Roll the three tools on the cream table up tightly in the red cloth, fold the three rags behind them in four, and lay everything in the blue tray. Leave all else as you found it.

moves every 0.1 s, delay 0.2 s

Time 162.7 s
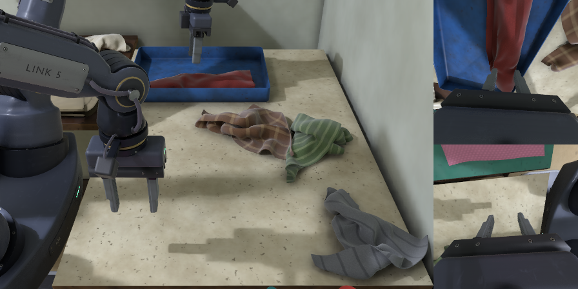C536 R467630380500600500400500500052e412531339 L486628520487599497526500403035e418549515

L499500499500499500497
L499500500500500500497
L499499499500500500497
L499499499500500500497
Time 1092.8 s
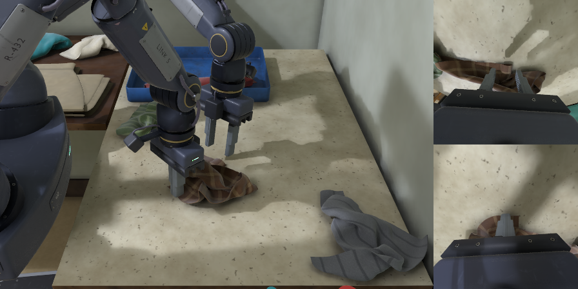C536 R481653415496600497435500576000e458528383 L502644439490599488576500436044e460552497

hold
L499499499500500500493
L498500500
L497501500501500499500
L495502502503501498493
L492502502504501497493
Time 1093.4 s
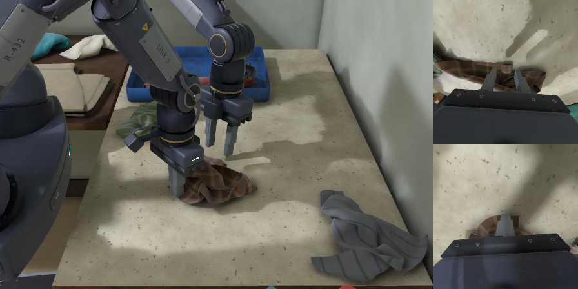C536 R481653415496600496435500576000e458528383 L502644439491599489576500436037e459551497

L490503503504502496493
L489504503505502495493
L491505503505502496493
L492506502504501497493
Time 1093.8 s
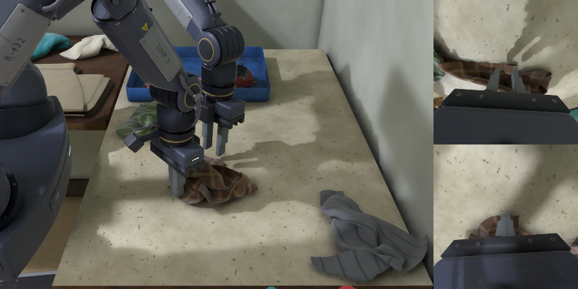C536 R481653415496600496435500576000e458528383 L498646440496600495575500434023e458548496

L494508502503501498493
L495510501502501498494
L497511500501500499496
L499510500501500499497
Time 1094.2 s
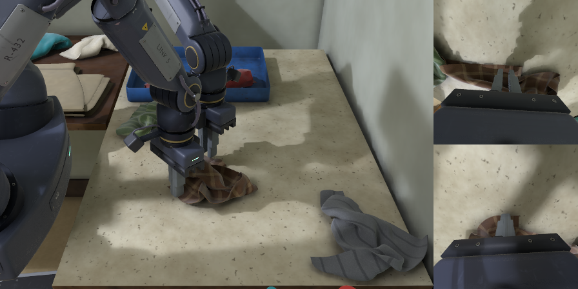C536 R481653415496600496435500576000e458528383 L496649441499600499574500432010e458547494

L499506500500500500497
L499503499500500500500
hold
hold
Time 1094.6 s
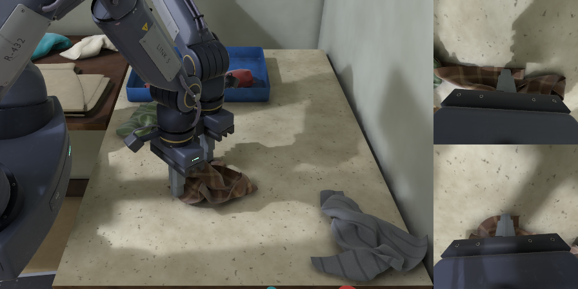C536 R481653415496600496435500576000e458528383 L495652441500600500574500433000e459548494

L500500500e501504503
hold
L499500500
hold
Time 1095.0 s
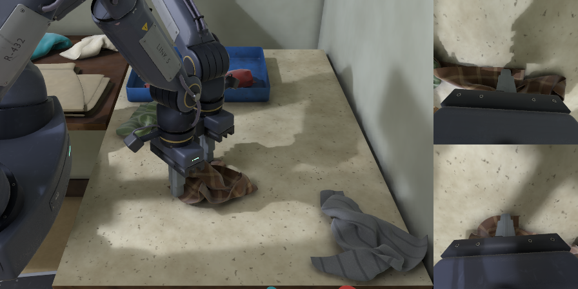C536 R481653415496600496435500576000e458528383 L496652441500600500574500433000e459549494

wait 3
L499501500
L499502500
L499502499
L499502499
L499503500
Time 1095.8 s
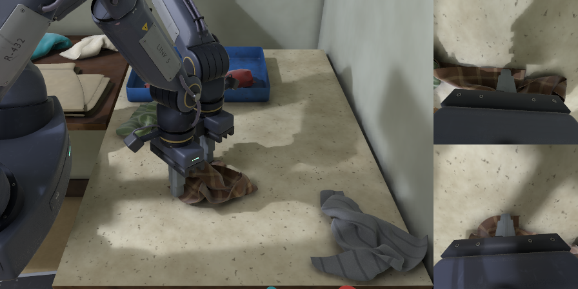C536 R481653415496600496435500576000e458528383 L496653441500600500574500433000e460549494

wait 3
R498502498499501500500 L501502501500499500500
R498503498499502500500 L502502504500498500500
R497503497500504500500 L505502508500497500500
R496503497500505500500 L508502511500495500500
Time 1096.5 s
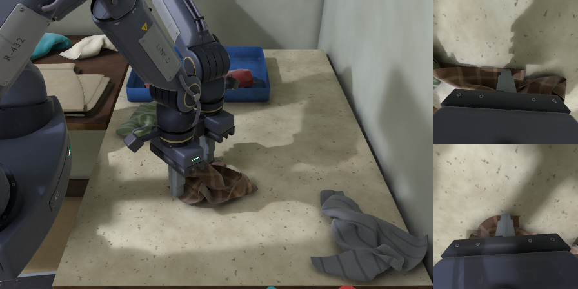C536 R481653414497600496436501576000e458528384 L496653442500600500575500434000e460549495

R496503496499507500500 L511502513501494500500
R495503495499507500500 L512502515501493499500
R495503495499508500500 L512502517501493499500
R495503495500508500500 L512502517500493500500
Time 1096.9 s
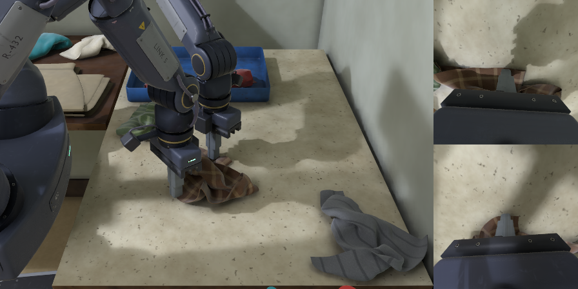C536 R480653414497600496442501582000e457527384 L500653446500600500580500440000e459550496

R495503496500508500500 L512502517500493500500
R495503495499508500500 L512502516500493500500
R495503495499508500500 L512502516501493500500
R495503496499507500500 L512502515501493500500
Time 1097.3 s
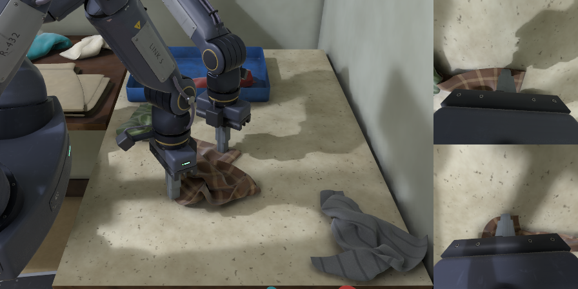C536 R479653413497600497452501587000e456526385 L505653453500600499585500448000e459551499

R495503495500507500500 L513503514500493500500
R495503495500507500500 L514503514500494500500
R495503494500508500500 L513502513500495500500
R494502495499508500500 L514502513501494500500
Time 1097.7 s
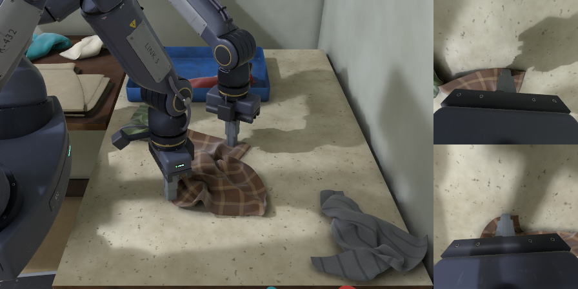C536 R477653411497600497461501592000e455525385 L511653459500600499590500456000e459553500

R494503495499507500500 L514502512501494500500
R495503495500507500500 L514502511500495500500
R495503494500506500500 L512503511500496499500
R495503495500506500500 L511502510500496499500
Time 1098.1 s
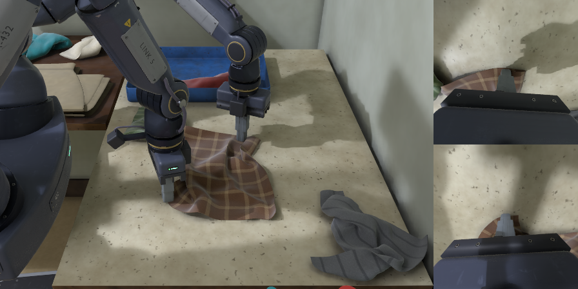C536 R476653410498600498470502595000e453524385 L517653463499600500593500463000e460555500

R496503496499504500500 L507502507501497500500
R497503497499503500500 L505503505501498500500
hold
L500502501500499500500
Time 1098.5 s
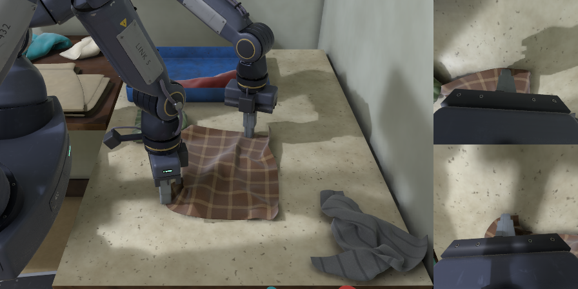C536 R475653409498600498476502597000e453524386 L520653466500600500594500466000e461557500

hold
hold
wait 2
R498503498500499501500
R498503497500498501500
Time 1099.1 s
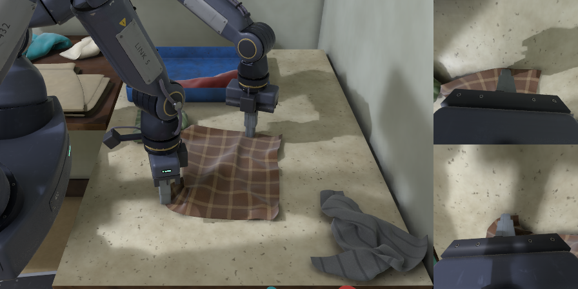C536 R475653409498600498476502597000e452524386 L521653466500600500595500467000e461557500

R498503496500496501500
R498503495500492501500
R498503494500488501500
R498503493500485500500
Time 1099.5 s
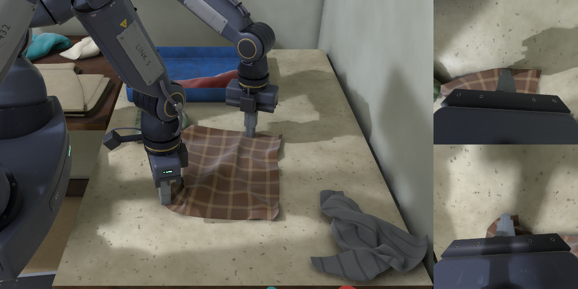C536 R475653408498600498468501595000e453524384 L521653466500600500595500467000e461557500

R498503492500484500500
R498502493500483501500
R499502493500483501500
R499503493500483501500
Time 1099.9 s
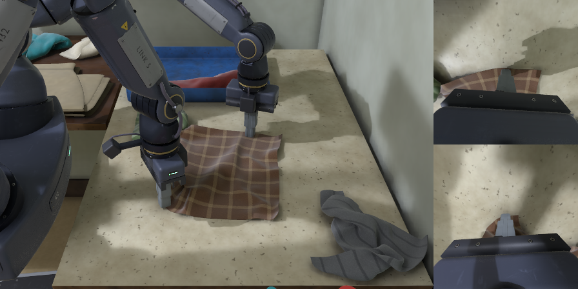C536 R475653406498600498450500587000e454524381 L521653466500600500595500467000e461557500

R499503492500483501500
R499503492500483501500
R499503492500483501500
R499502492500483500500
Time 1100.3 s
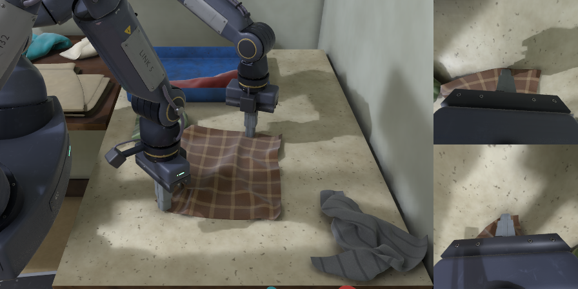C536 R475653404497600498431500572000e456524377 L521653466500600500595500467000e461557500

R500502492500483500500
R501503493500483500500
R501502493499483500500
R501502493499483500500
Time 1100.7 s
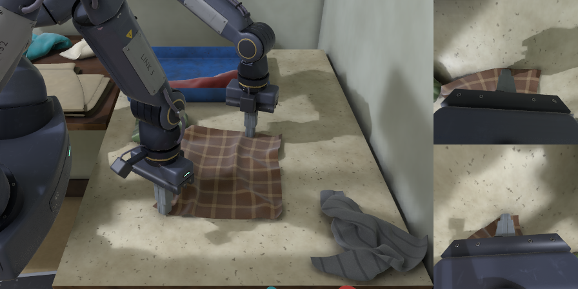C536 R476653402498600498416499554000e457525373 L521653466500600500595500467000e461557500

R501502493500483500500
R502502493500483500500
R502502493500483500500
R501502494499485500500
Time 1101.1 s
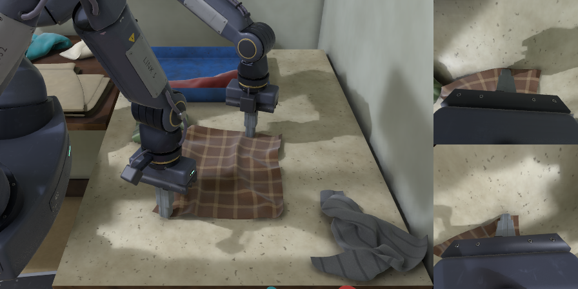C536 R477653399499600498405500532000e458525369 L521653466500600500595500467000e461557500

R501502494499487500500
R500502496500491500500
R500502497500495500500
R499502498
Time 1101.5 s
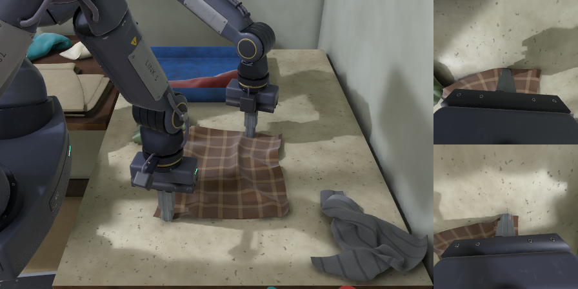C536 R478653398499600497401500515000e459526367 L521653466500600500595500467000e461557500

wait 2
R499500499 L499500501
R499496499 L498496501
R500489499501499500500 L498490501
R500482500 L498482500
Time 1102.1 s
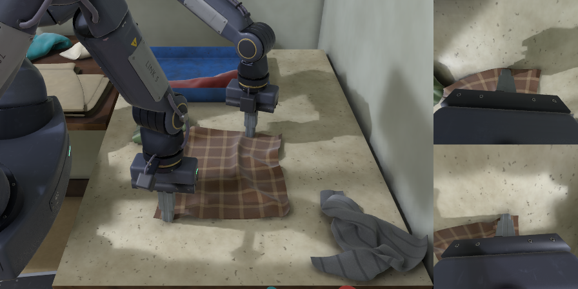C536 R478653397499600497401500513000e459525366 L521653466500600500595500467000e460556500

R503478499502499500500 L497478501
R507477500 L494476502500498500500
R514478499501498500500 L491477502500495500500
R519480499501497499500 L488479502500493500500
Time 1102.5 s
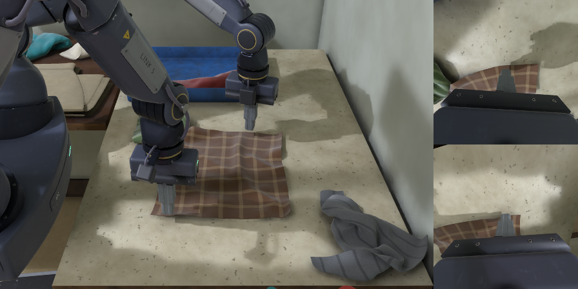C536 R479646397499600499401499512000e454522360 L520646467500600500595500467000e458551501

R524482498501496499500 L485481502500492500500
R527483498500495500500 L483482502500490500500
R529483497500494500500 L482483503500490500500
R529484498500494500500 L482484503500490500500
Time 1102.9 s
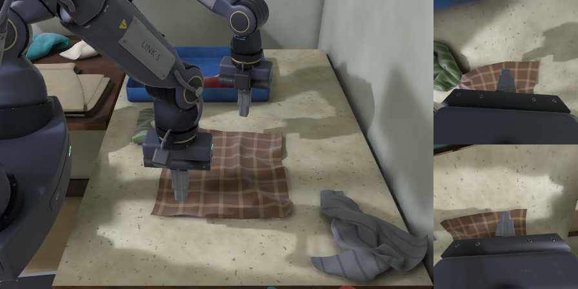C536 R488638397500600500400500507000e453522355 L515638468500600500597500477000e452544503

R530485498500494500500 L481484502500489501500
R531486498500493500500 L480484502500488501500
R532489498500491500500 L477486500500488500500
R533491500500489499500 L474487499500487500500
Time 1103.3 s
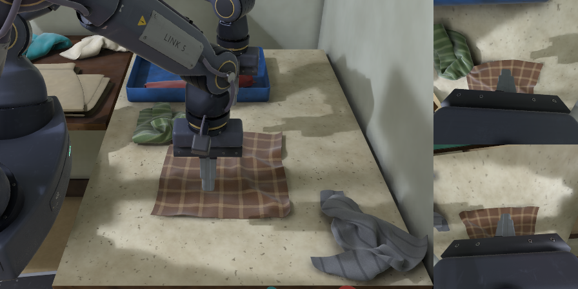C536 R500631396499600500400499498000e456524354 L508631469500600500600500493000e445537504

R534494500500488499500 L472488497500487500500e481485502
R535495500500487500500 L472489496500487500500
R532496500500488500500 L474490496500488500500
R528497500500489499500 L477491496500489501500
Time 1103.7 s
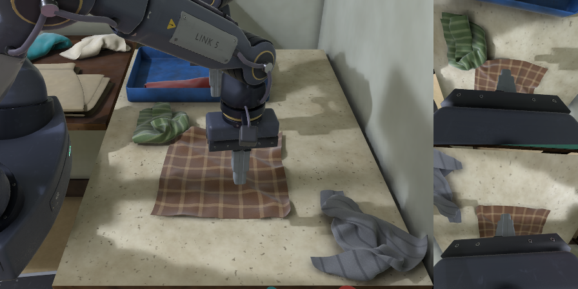C536 R514628396500600500402500483000e462530354 L497626469500600500599500511000e437529504

R519498500500492499500 L483494497500492501500
R512498500500495499500 L489496498500495500500
hold
R501499499
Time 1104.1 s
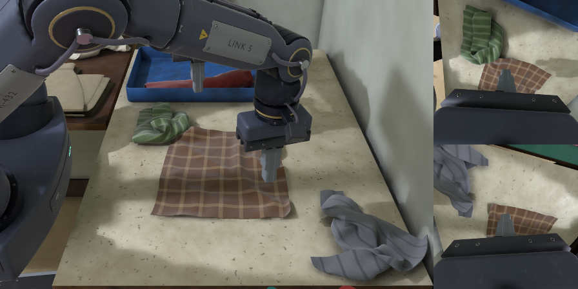C536 R524627396499600500405499469000e467535355 L489623467500600500597500525000e431525503

R499500499500500500500
hold
R499499500
hold
hold
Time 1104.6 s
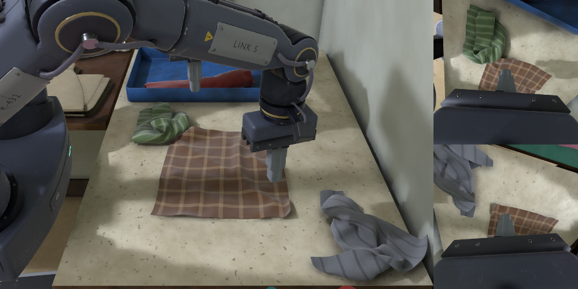C536 R525627396500600500405500468000e467535355 L489623467500600500597500526000e431525503

L499500501
hold
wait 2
L497499500
L493500500500502500500
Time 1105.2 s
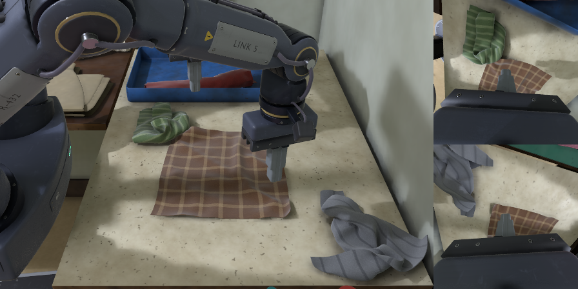C536 R525627396500600500405500468000e467535355 L489623468500600500597500526000e431525504

L487502501500503500500
L481504501500505499500
L476505502500506499500
L473505502500506499500
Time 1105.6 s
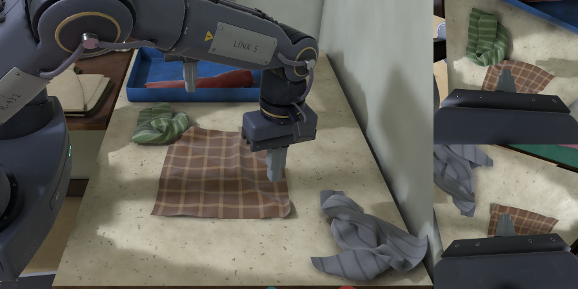C536 R525627396500600500405500468000e467535355 L484624468501600500598499522000e428523504

L472506502500507499500
L472506502500507499500
L472507502500507499500
L473508502500506499500
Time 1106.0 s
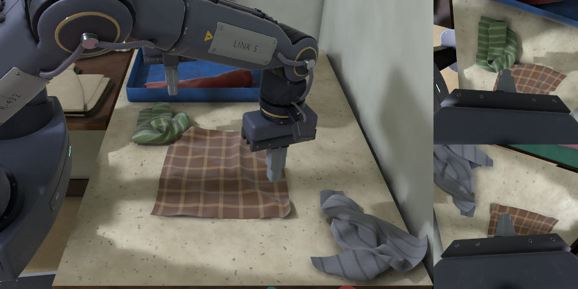C536 R525627396500600500405500468000e467535355 L473627469502600500599498512000e421520505

L476511502500505499500
L478513501500504499500
L479515501500504499500
L481517501501503499500
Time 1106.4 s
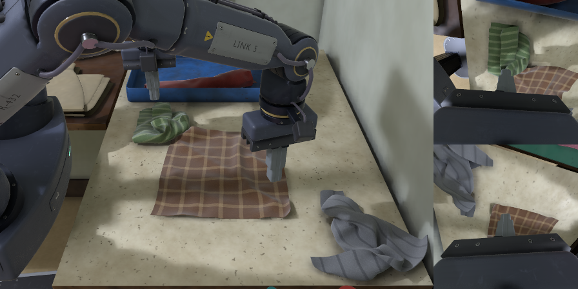C536 R525627396500600500405500468000e467535355 L462632470504600500600496504000e416518505

L483517501501503499500
L485517500
L489517500500502499500
L494517499
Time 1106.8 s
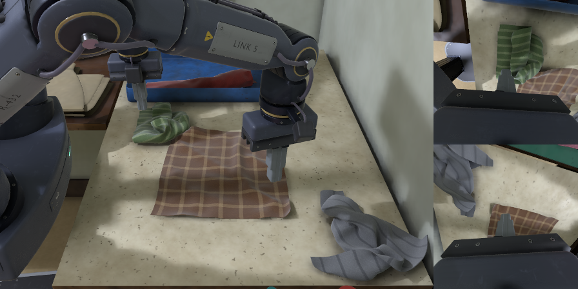C536 R525627396500600500405500468000e467535355 L456638470505600500600495500000e418519505

L497517500
L500517500
L500515500
L500513499
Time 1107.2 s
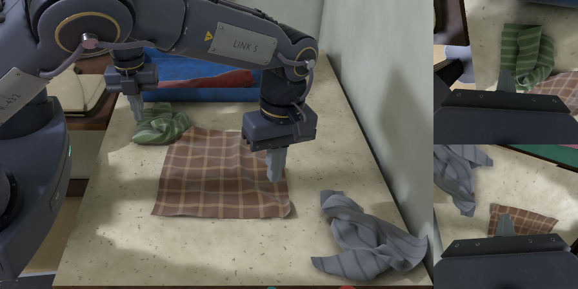C536 R525627396500600500405500468000e467535355 L455646470506600500600494499000e425522505

L500509500
L500506500e507507504
L500502500e503505504
Le501502502
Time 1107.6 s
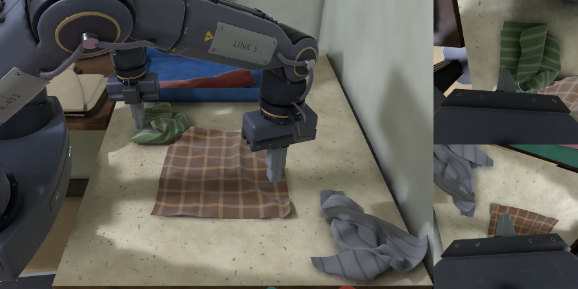C536 R525627396500600500405500468000e467535355 L455650470506600500600494499000e430525505

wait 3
L499500500
L499501500
hold
hold
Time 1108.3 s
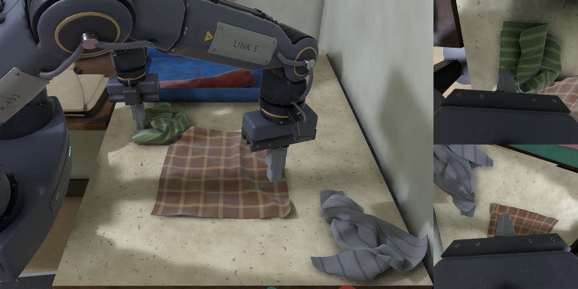C536 R525627396500600500405500468000e467535355 L455650470506600500600494499000e430526506

hold
L500500500
hold
hold
hold
